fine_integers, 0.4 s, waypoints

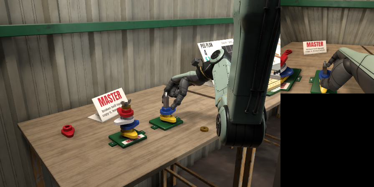R 511 -82 95, 4 55 -84, 100 -2 3, 30, tips 20 23 149, 19 91 150, 8 53 83, -13 48 75. Base. Camera -238 414 427, 86 -42 -31, -44 -90 -3
51142,-8190,9541,-19151,-18952,-6032,3025,2001,2285,14855,1948,9120,14962,804,5319,8320,-1338,4830,7527,0,0,0

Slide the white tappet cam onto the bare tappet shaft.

49687,-14998,10986,-23309,-14754,-7306,2924,1901,2285,14855,1972,8955,14983,804,5219,8920,-1338,4826,7875,12,-1,-1
